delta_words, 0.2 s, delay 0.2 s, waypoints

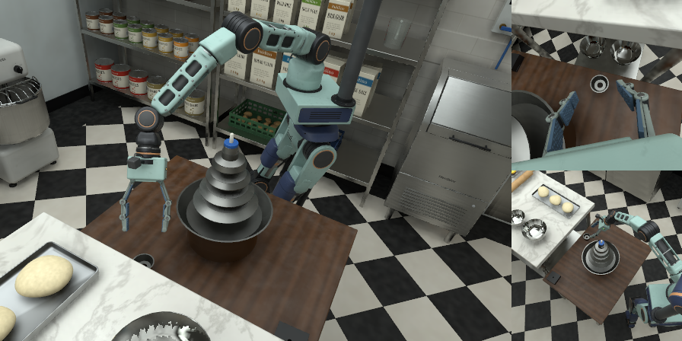R -210 730 672, 5 81 -59, -100 0 -8, 88. Base. Camera 866, 7 60 79, 99 -12 0

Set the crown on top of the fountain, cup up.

R left 2 down 44 near 28 tipnear 1 ccw 1 tipleft 1 B500500500
